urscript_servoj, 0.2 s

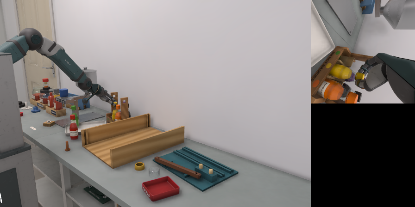R joints 90 51 87 -16 -62, 42 -736 139, -53 -53 -66, 71 -70 0, 19, tips 15 30 124, 24 64 125, 7 64 125. Torso joints 642. Base. Camera -1130 279 555, 62 -74 -26, -77 -64 0
servoj([1.5641, 0.8960, 1.5106, -0.2734, -1.0826])
rq_move(205)
set_thumb([0.015, 0.030, 0.124])
set_index([0.024, 0.064, 0.125])
set_middle([0.007, 0.064, 0.125])
set_torso([0.642])
set_base([0.000, 0.000, 0.0000])

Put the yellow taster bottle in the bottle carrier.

servoj([1.5631, 0.9007, 1.5114, -0.2792, -1.0823])
rq_move(245)
set_thumb([0.015, 0.041, 0.121])
set_index([0.023, 0.058, 0.124])
set_middle([0.006, 0.058, 0.123])
set_base([0.000, 0.000, -0.0003])
